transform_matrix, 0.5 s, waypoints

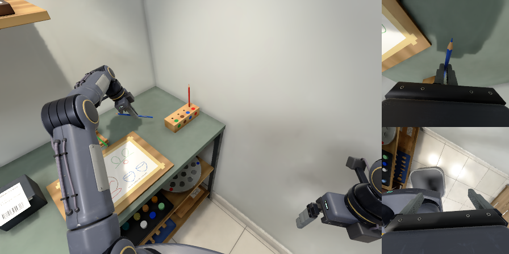R 241 -270 165, 0 0 -100, 0 -100 0, 110. L 618 402 71, 15 -30 -94, 90 44 0, 6. Base. Camera 51 17 627, 69 14 -71, 20 -98 0
right matrix: 1.000 0.000 -0.002 0.241 0.000 -1.000 -0.001 -0.270 -0.002 0.001 -1.000 0.165; gripper: 0.110
left matrix: -0.412 0.899 0.150 0.618 0.848 0.439 -0.297 0.402 -0.333 0.005 -0.943 0.071; gripper: 0.006
base: 0.000 0.000 0.000

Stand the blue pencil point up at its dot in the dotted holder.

right matrix: 1.000 0.000 -0.001 0.241 0.000 -1.000 0.000 -0.270 -0.001 0.000 -1.000 0.165
left matrix: -0.040 0.999 -0.005 0.621 0.992 0.040 0.117 0.357 0.117 0.000 -0.993 0.130; gripper: 0.004
